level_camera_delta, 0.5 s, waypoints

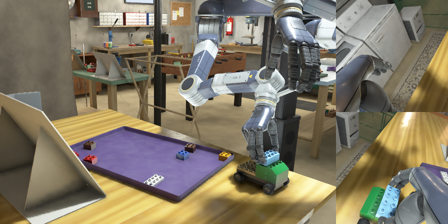R 281 365 853, 22 94 -27, -76 -1 -66, 58, tips 16 11 124, 24 84 125, 6 84 125, -10 43 56, -22 42 51. L 247 127 711, -16 99 -2, -19 -1 98, 96, tips 15 12 123, 21 -106 124, 4 -106 125, -13 -107 122, -28 -104 102. Base. Camera 1426, 0 27 96, 100 -1 0

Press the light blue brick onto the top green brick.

R500513501500499500485t502532494i499483498m500485497r500500500l501500500 L500500500500500500500 B500500500
